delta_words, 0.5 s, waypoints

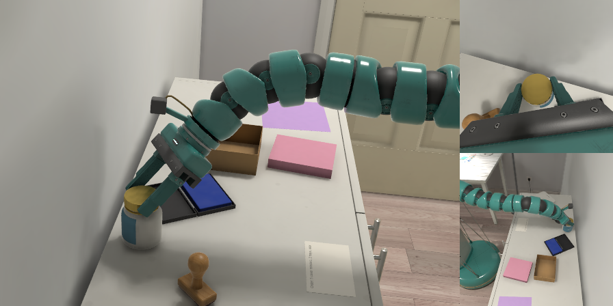R -105 557 802, -64 71 -30, -43 0 90, 55. Camera 644, 4 50 87, 100 -7 0

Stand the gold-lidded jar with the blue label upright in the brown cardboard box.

R right 11 up 67 away 22 cw 1 close 6
